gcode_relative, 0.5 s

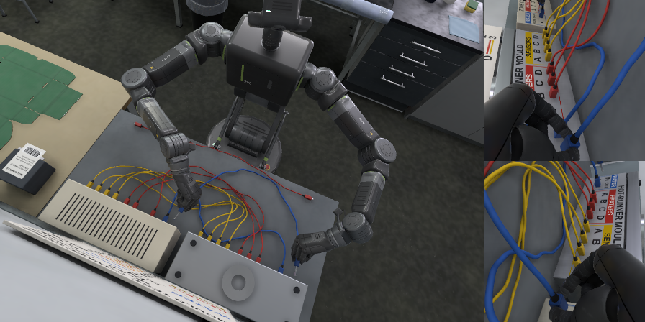R 652 -45 67, 63 -11 -77, 16 99 -1, 3, tips 16 35 124, 16 60 125, 7 45 63, -10 43 56, -22 42 51. L 653 378 63, 64 2 -77, -15 98 -10, 3, tips 15 -33 124, 16 -58 126, 6 -45 63, -10 -42 56, -22 -42 51. Base. Camera 819 133 951, -42 -6 -90, -39 91 12

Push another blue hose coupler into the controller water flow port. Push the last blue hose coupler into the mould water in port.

T1 G91 G1 X14.7 Y1.5 Z-5.7 A0.0 B-0.2 C6.1 S0.4
T2 G91 G1 X10.7 Y0.2 Z-4.8 A-0.3 B-0.5 C-4.7 S0.0
T2 M100 (thumb) 0.0 5.8 2.0
T2 M100 (index) -0.9 -6.7 2.9
T2 M100 (middle) 0.1 1.0 2.7
T2 M100 (ring) 0.3 0.7 2.0
T2 M100 (little) 0.4 0.4 2.0
